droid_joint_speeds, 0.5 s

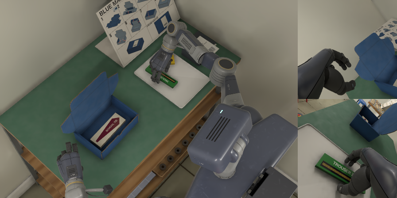R joints 40 79 -80 23 111 -97 -111, 563 -373 22, 0 0 -100, -6 100 0, 58, tips 15 10 125, 24 84 126, 6 82 126, -10 40 66, -21 39 59. L joints 76 38 -53 121 77 -59 -21, 485 211 237, 59 -39 -71, -59 38 -71, 36, tips 15 -22 124, 23 -72 125, 6 -72 125, -10 -40 67, -21 -39 60. Torso joints 499. Base. Camera -93 506 1604, 33 -40 -85, -75 -66 2

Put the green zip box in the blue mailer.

[0.00, -0.01, 0.00, -0.01, 0.00, 0.00, -0.01, 0.56, 0.000, 0.011, 0.000, 0.000, -0.013, 0.000, 0.000, -0.014, 0.000, 0.000, 0.000, 0.000, 0.000, 0.000, 0.000, 0.00, 0.00, 0.00, 0.00, 0.00, 0.00, 0.00, 0.63, 0.000, 0.000, 0.000, 0.000, 0.000, 0.000, 0.000, 0.000, 0.000, 0.000, 0.000, 0.000, 0.000, 0.000, 0.000, 0.000, 0.000, 0.000, 0.000]
